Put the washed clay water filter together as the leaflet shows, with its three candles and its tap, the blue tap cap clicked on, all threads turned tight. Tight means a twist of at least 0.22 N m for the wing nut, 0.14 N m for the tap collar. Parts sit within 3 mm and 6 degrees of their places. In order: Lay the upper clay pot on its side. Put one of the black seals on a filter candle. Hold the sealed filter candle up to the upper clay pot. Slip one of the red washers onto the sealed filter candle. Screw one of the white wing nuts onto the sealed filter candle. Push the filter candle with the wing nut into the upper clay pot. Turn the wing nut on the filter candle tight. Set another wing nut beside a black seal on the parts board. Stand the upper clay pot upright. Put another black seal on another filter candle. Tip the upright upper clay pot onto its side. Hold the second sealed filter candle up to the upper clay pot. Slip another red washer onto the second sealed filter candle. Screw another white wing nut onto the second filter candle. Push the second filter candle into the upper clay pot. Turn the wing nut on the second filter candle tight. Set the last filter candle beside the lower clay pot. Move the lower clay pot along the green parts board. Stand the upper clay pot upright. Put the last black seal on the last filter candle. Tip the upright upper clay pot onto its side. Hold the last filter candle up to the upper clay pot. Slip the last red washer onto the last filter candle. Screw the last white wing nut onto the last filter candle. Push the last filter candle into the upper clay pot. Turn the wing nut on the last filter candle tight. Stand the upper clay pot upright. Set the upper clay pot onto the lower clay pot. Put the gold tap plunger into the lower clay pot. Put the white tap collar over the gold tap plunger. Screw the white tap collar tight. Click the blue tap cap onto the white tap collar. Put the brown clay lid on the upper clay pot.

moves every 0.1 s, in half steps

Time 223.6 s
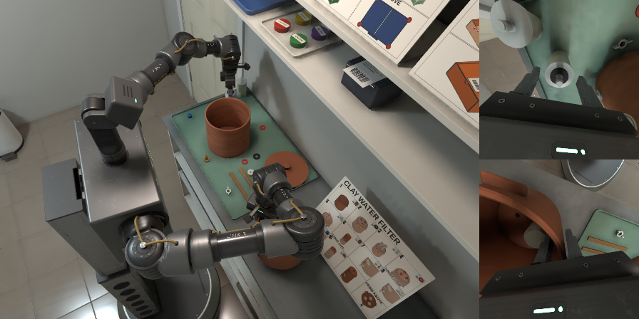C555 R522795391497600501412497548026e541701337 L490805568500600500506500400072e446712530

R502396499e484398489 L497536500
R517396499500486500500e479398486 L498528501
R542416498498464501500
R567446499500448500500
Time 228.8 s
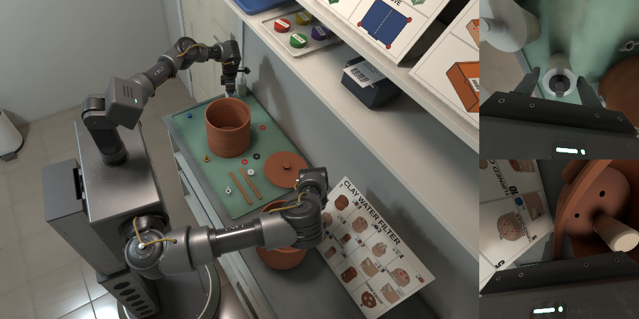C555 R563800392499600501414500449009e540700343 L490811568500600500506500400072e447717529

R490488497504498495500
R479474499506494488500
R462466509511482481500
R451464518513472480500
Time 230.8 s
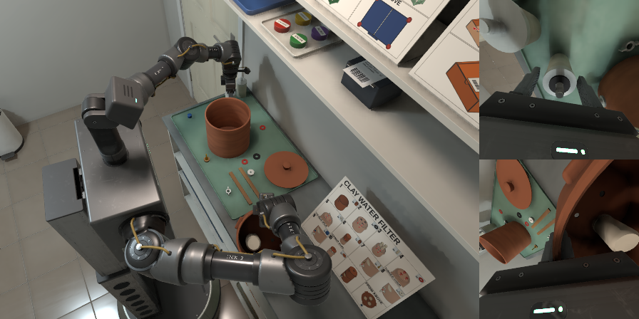C555 R523782395497587549504549413009e539693307 L491811568500600500506500400072e448716529

R471486472514464502500
R474486470514464502500
R480482467514466505500
R484474467514468505500
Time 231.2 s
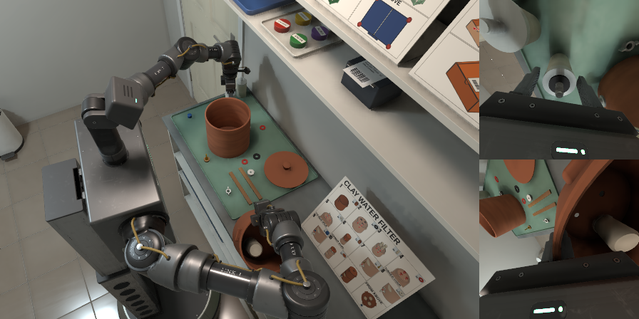C555 R518779389482582554525557422009e536697294 L491811568500600500506500400072e448716529

R489462466515466506500
R492452470515468506500e478482461
R497452492514470505500
R502452519514472505500
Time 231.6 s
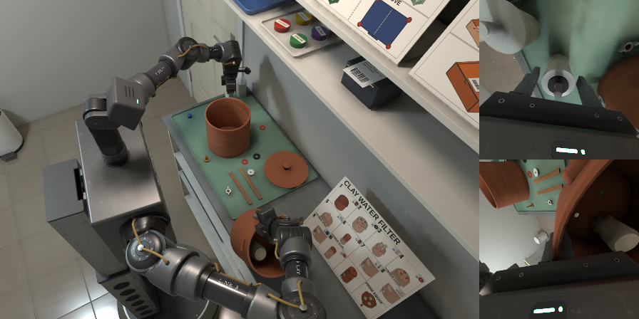C555 R517774383463573558538569438009e532697285 L491810568500600500506500400072e448716529

R507464558517482509500
R515476585520494513500
R517492581524500515500
R523500556525500516500
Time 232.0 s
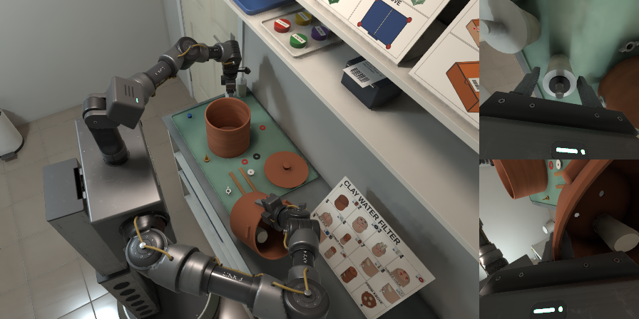C555 R518771397450558564535581453009e536704294 L491811569500600500507500400072e447716529

R532510506525502519500
R538516464525502519500
R541514435526502520500
R543506434530502522500
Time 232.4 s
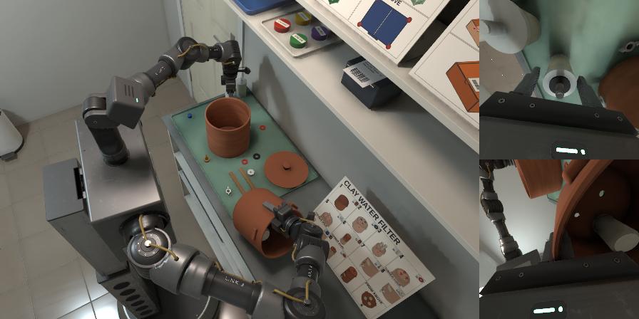C555 R525775396444540572524592468009e535716290 L491811568500600500507500400072e448716529

R541506438530504522500
R537508444529502521500
R530510454525502516500
R520506467519502511500
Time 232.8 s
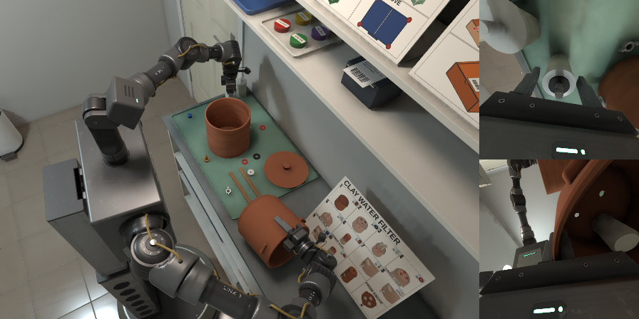C555 R534778383440512579506599489009e531729285 L491811568500600500506500400072e448716529

R508502481510502507500
hold
hold
hold
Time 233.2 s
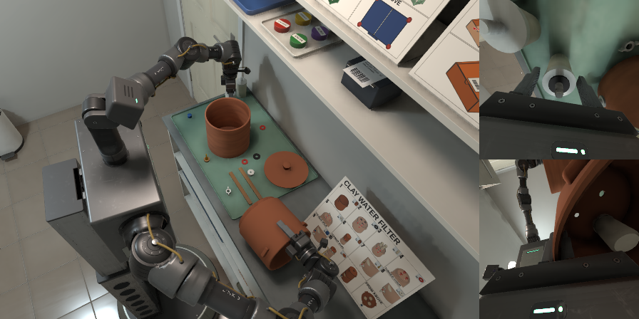C555 R536779381440507580504600494009e530732284 L491811568500600500506500400072e448716529

hold
R499498498501498502540 L497498500500500500460
R497498500501498502540 L497498500500500500460
R497498500501500502540 L497500500500500500460
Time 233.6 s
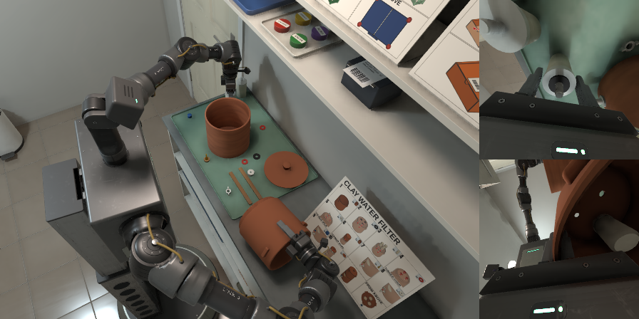C555 R536779381439507579504600494010e530732285 L491810568500600500507500400055e448716529

R497498500500500500540 L499500498500500500460
R499504498500500500540 L500500500500500500490
R500502500500500500531 L500500500500500500490
L500500500500500500490
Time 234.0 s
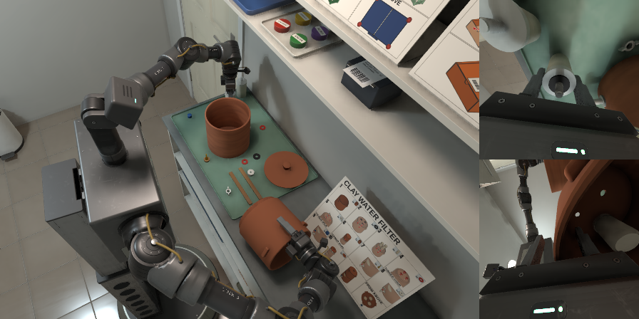C555 R536779380439507579504600494067e530732285 L491810568500600500506500400054e448716529

hold
R509500488 L500484500
R524498466 L500454500
R544494439 L510420493495496491500e467454520
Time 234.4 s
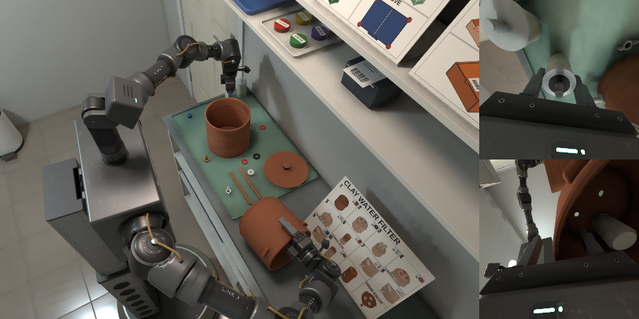C555 R538779378440507579504600494070e530732284 L491807568500600500506500400054e447714530

R558492415 L525392476487490480500e448446530
R558474418500500503500 L538382458481484469500
R550442444499500506500 L550384444478484461500
R532410483499502508500 L559392432475486454500
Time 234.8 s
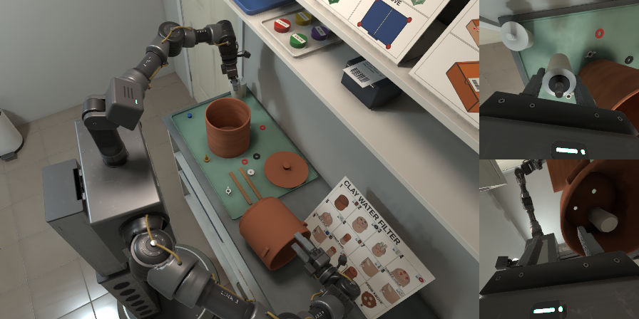C555 R549773363440506580502600494070e529729281 L498786561519598491514488402054e433704536

R511396521499502511500 L560402424471490452500
R487398553499502511500 L560410414468494452500
R470414573500502510500 L556416406465496451500
R455440585503506508500 L552426394462500454500
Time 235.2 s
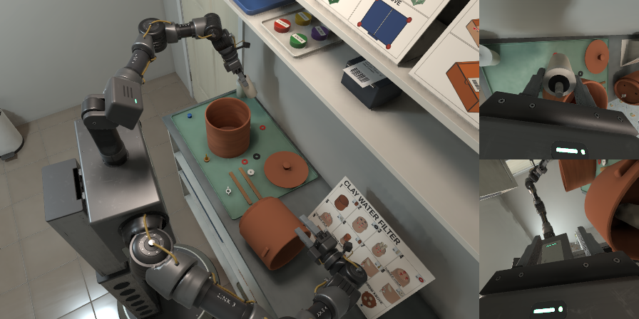C555 R548754372441503580495600493070e528724278 L510768545551582475512464407054e416705541

R441472591505510504500e497514500 L546436389459506456500
R432494592508512497500e497516502 L540446381457510460500
R425504593508516491500 L532456372453514465500
R433506584509516488500 L523466366452518471500
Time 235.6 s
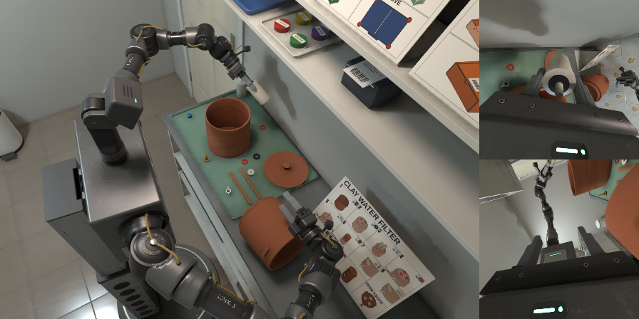C555 R535750390447500585496600497070e528727279 L519756522568556452494439421054e408712542

R450504566 L515476362450520478500
R471500545502506496500 L507484361451520485500e511550494
R484500528 L501494358451520492500e522548493
R491500515 L495498360453518498500
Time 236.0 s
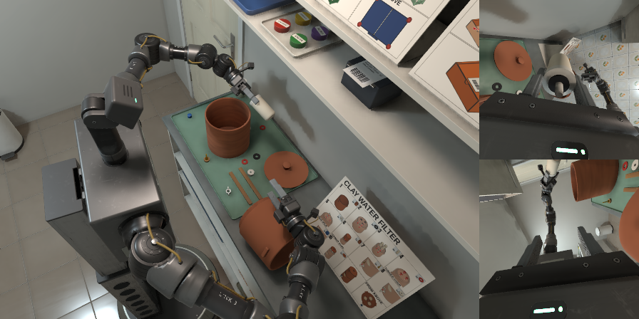C555 R527751401451500587499600500070e529730282 L521753495565528429477419446054e410722541

L491502360454518505500
L485502363456516511500
L483504367459514516500
L482502368465512520500
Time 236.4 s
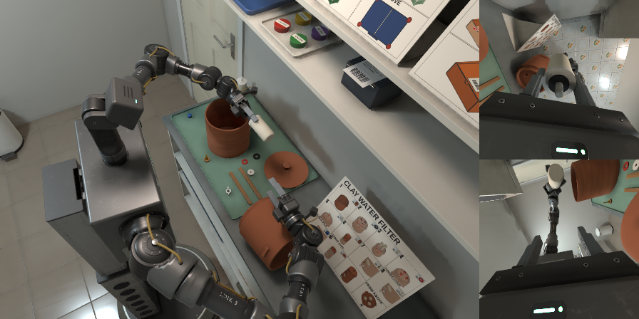C555 R527750401451500587499600500070e529731282 L519754468555509417479405475054e417733538

L482500368469510522500
L481496371474508522500e546538475
L480492369478506524500
L481490381485504519500
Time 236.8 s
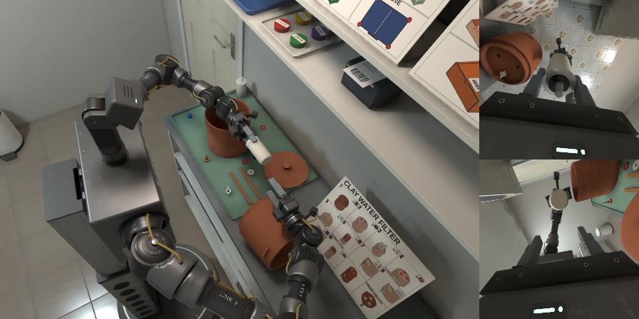C555 R527750401452500587499600500070e529730282 L516753441550501413493400495054e426741533

L483490399490502513500
L489490423495502506500
L492492450
L495494471
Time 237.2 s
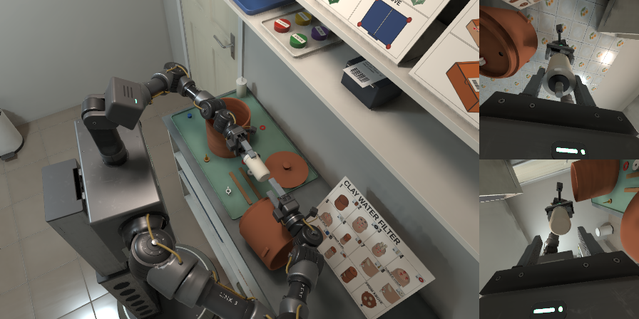C555 R527751401452500587499600500070e529730282 L514752424549500413500400500054e434746528

hold
hold
hold
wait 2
R491500512
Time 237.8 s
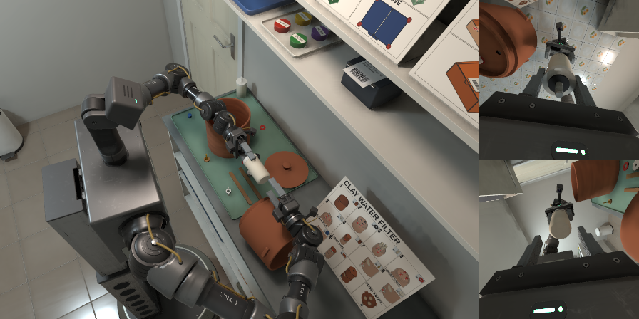C555 R527751401452500587499600500070e529730282 L514751423549500413499400500054e435747528

R483498523503500500500
R477498533
R478498534
R480498533
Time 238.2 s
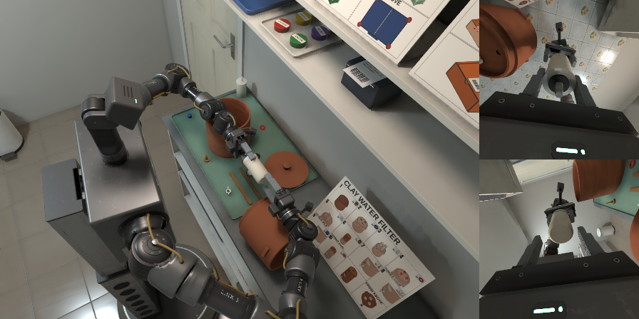C555 R523750407451499587499600501070e530732286 L514751423549500413499400500054e435747528

R482500529
R489500519
hold
hold
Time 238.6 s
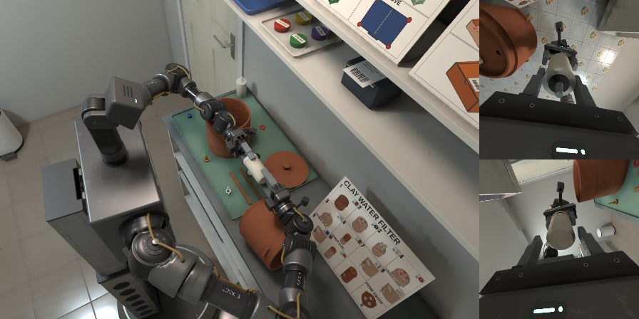C555 R521750411452499587499600501070e532733289 L514751423549500413499400500054e435747528

hold
R499500498500500500460
R497500500500500500460
R498500501500500500460
R498498501500500500460 L499502498
